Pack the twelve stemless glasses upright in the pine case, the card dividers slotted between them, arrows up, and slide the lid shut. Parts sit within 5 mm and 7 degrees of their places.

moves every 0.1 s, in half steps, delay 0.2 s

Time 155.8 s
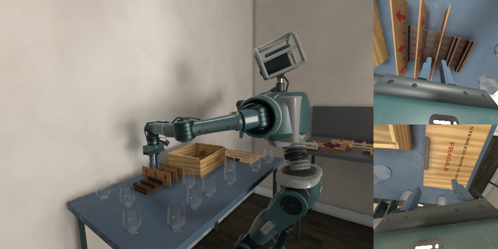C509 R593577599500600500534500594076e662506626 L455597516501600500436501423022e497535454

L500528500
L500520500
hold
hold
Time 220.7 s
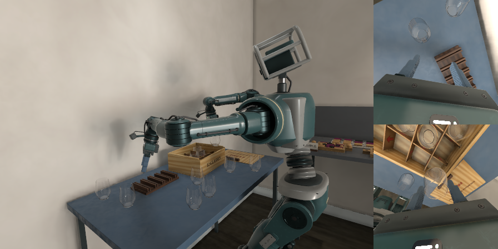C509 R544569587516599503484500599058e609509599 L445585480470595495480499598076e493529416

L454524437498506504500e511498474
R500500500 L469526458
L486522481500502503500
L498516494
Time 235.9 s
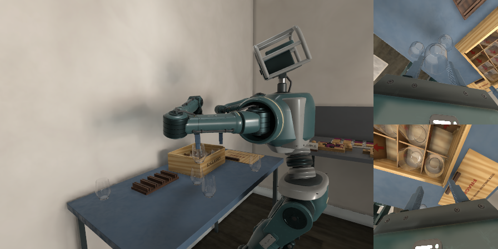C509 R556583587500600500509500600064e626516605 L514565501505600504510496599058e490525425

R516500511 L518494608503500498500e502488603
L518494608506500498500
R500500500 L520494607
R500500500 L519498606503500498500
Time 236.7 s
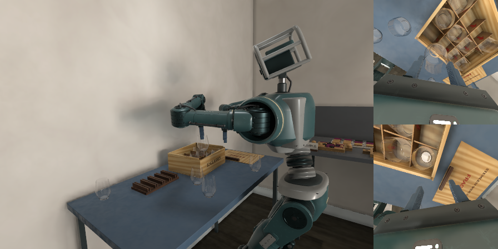C509 R563582592501600501509499600064e635516607 L522564548508599508510491599058e493523470

L501522522502500499500
L499514506
L500508500
hold
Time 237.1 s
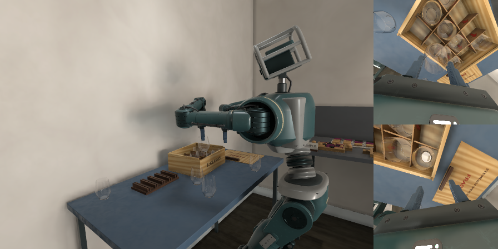C509 R562582592501600500509499600064e635516607 L524568557508599510510489599058e498525480

hold
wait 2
L497522500e499504498
L498544501e498512497
L500558500
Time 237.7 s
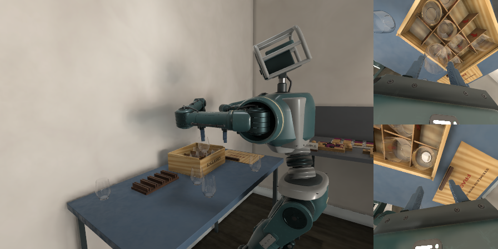C509 R562582592501600500509499600064e635516607 L524569557508599510510489599058e498526480

L500560500
L503554498
L505544496
L505530496
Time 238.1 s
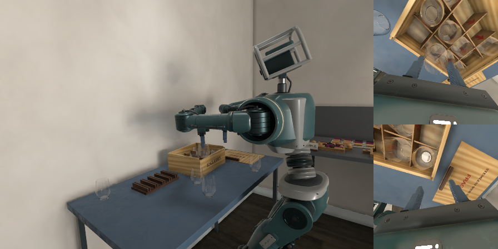C509 R562582592501600500509500600064e635516606 L524579557509599510510489599058e497530479

L502518499
L499514498
L499514498
L499514498
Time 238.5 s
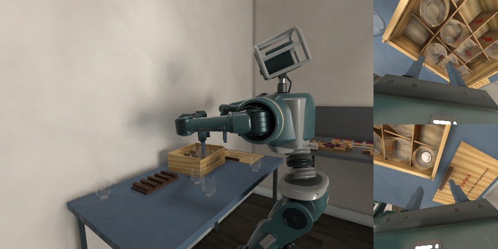C509 R562582592501600500509499600064e635516606 L525588556508599510510489599058e497534479

L500516500498500501500
L502520503494500505500
L503526508489500508500
L503526508486500511500
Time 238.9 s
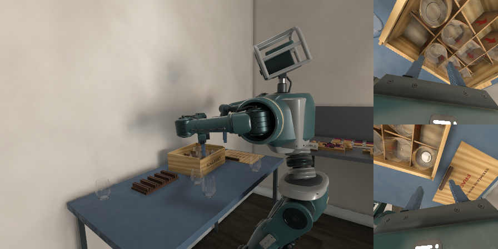C509 R562582592501600500509499600064e635516606 L524591556508599510510490599058e497536479

L504522505487500510500
L502514503
L501510502
hold
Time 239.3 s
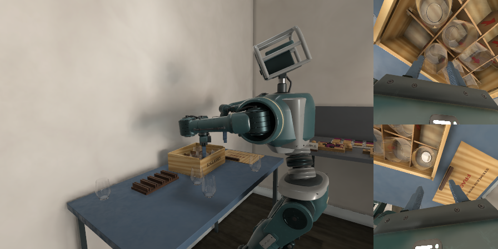C509 R563582592501600500509499600064e635516606 L525596557502600500510500599058e502537485

hold
hold
L500502500500500500510
L500502500500500500506
hold
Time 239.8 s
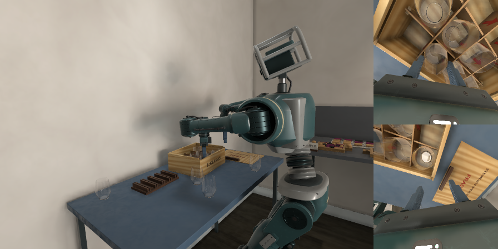C509 R562582592501600500509499600064e635516606 L525598557501600500510500599058e502537486

hold
L500498500
L500496500
L500486500
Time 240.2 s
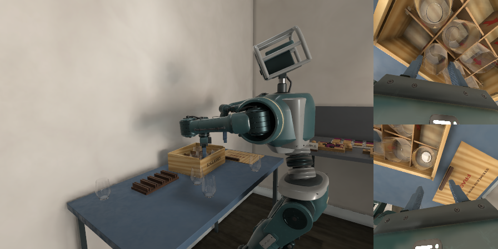C509 R562582592501600500509499600064e635516606 L525598557501600500510500599064e502537486

L500468500
L496448495
L493432488e489460488
R496500488498498501512 L483432468
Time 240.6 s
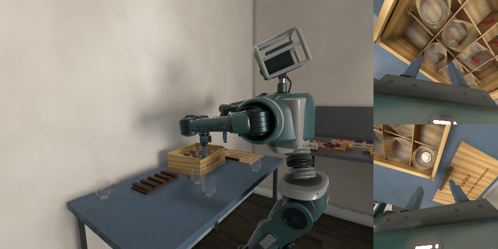C509 R562582592501600500509500600064e635516606 L525596557501600500510500599064e502536486

R489502468498492504500 L466448441
R479502441498484507500 L452470419
R469502418496478511500e466494495 L448486409
R464502402494474512500 L446496408
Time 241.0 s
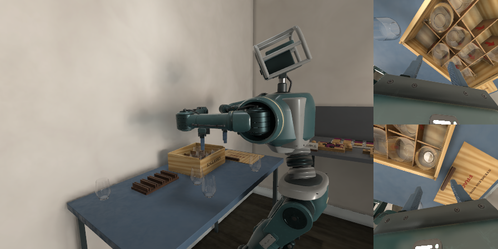C509 R562582589499600499507501600075e634516606 L521581550501600500510500599064e497529479

R463502396494474512500 L446502408
R460504393492472513500 L446506408e480496400
R461504394492472513500 L446506408
R463504393495472514500 L446504408498502501500
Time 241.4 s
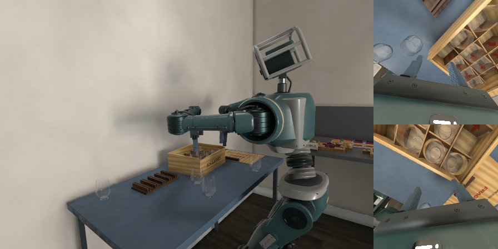C509 R555583572493600496491503600076e625516605 L511579533501600500510500599064e490529458

R463504393495474514500 L446504408
R462504391492472513500 L446504408
R462502391492472513500e432504468 L446504408
R463502393494472515500 L446504408
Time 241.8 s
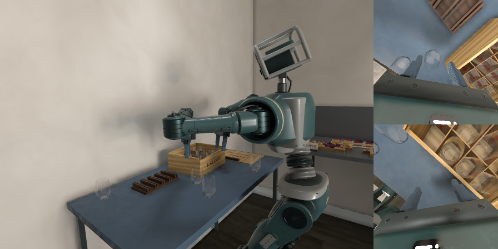C509 R546584546484598488468506595076e611517601 L498581510500600500511500599064e488529436

R463502393494472515500 L445504406
R463502393492472513500 L449504411
R465504392494472512500 L451504414e531490427
R463504390495474514500 L459504428
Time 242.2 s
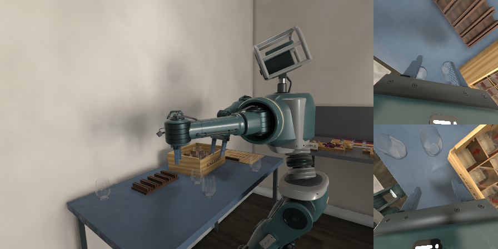C509 R538585522477595479448506585076e595519593 L486581490500600500511500599064e493529415

R463502393494474515500 L470502450
R464504395492472513500 L483502470
R465510396492472513500
R470514410494478512500
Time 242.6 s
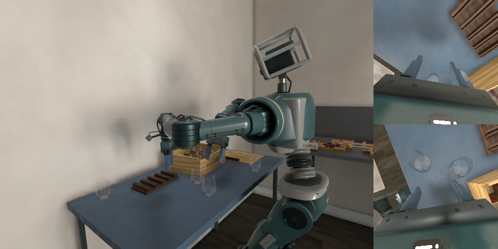C509 R530585499474592470431504572076e581523580 L478582475500600500511500599064e499528403

R478522434497484510500
R488524464499490506500
R495518486
R499510498
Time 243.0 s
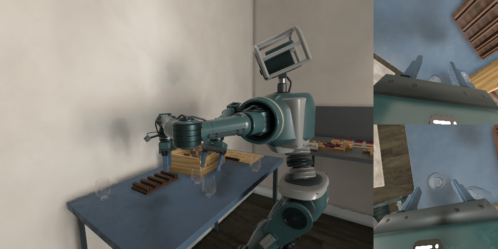C509 R524588479472588462420500559076e572529567 L477582473500600500511500599064e500528402

R500506503
hold
hold
hold
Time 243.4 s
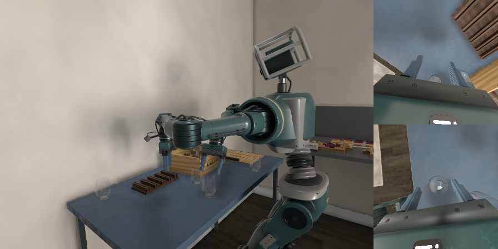C509 R523591477472588461418500558076e571531565 L477582474500600499511500599064e500528402

hold
R500510500
R498522501
R498530501
R501532502e499514496
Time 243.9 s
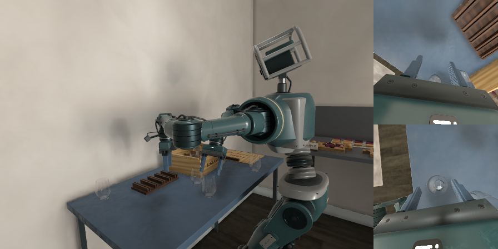C509 R523593478472588461419500558076e571531565 L477582474500600500511500599064e500528402

R501528502e501506502
R498518501
R498510501
hold
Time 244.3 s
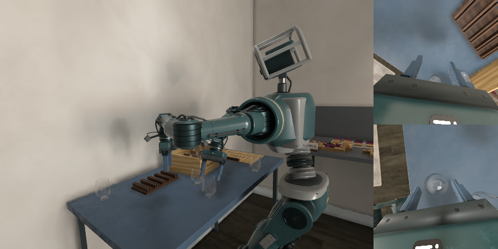C509 R523599478472588461418500558076e571534565 L477582474500600499511501599064e500528402

hold
R500500500500500500477
hold
hold
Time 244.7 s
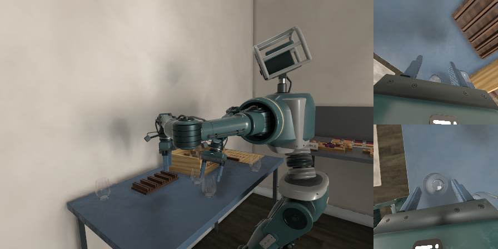C509 R523600478472588461419500558076e571534565 L477582474500600499511500599064e500528402

hold
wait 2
R500496500500500500494
R500480500
R501456502
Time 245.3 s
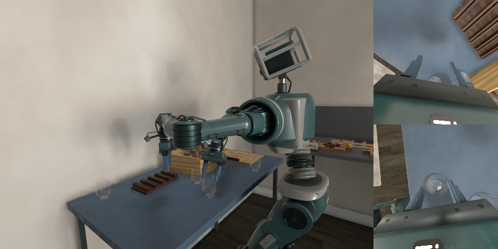C509 R523600478472588461419500558057e571534565 L477582474500600499511500599064e500528402

R500430507500498500500
R498410514498494501500
R494406529500490500500
R493408548500484500500
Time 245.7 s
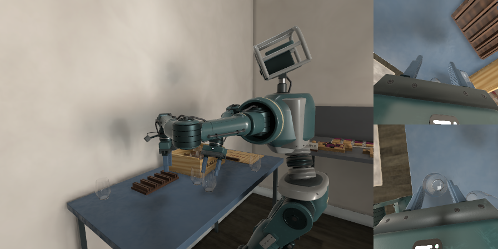C509 R523591479472588461418499558057e572529566 L477582474500600500511500599064e500528402

R492422566500476500500
R488442581500472500500
R485464594499468498500
R484480599500466500500
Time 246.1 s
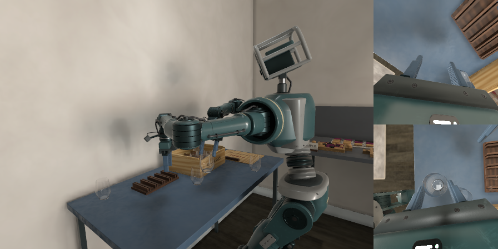C509 R522572488477588458412499547057e576522574 L477582474500600500511500599064e500528402

R485490604500464500500
R485494604500464500500
R485496604500464500500
R483496605501464502500
